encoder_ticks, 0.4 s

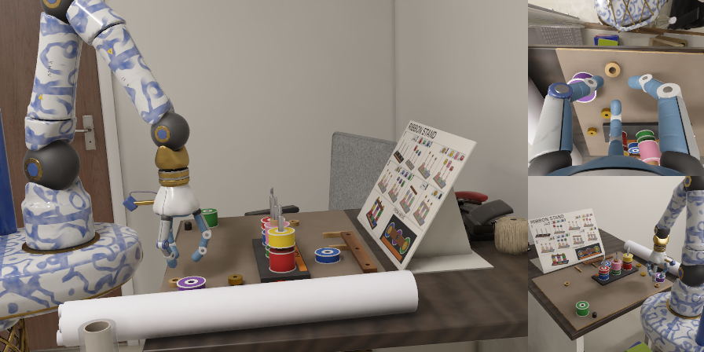R joints 45 8 7 141 -1 30 -80, 281 -170 69, 0 1 -100, 72 70 1, 41, tips 0 -29 147, 25 15 146, -25 14 147. Torso joints 528. Base. Camera 68 -1286 449, 33 92 -20, 94 -35 -5
2557,2145,2131,3657,2032,2392,1133,41,0,-29,147,25,15,146,-25,14,147,528,0,0,2048

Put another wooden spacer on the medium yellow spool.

2570,2160,2119,3687,2022,2348,1118,41,0,-29,147,25,15,147,-25,15,147,528,0,0,2048
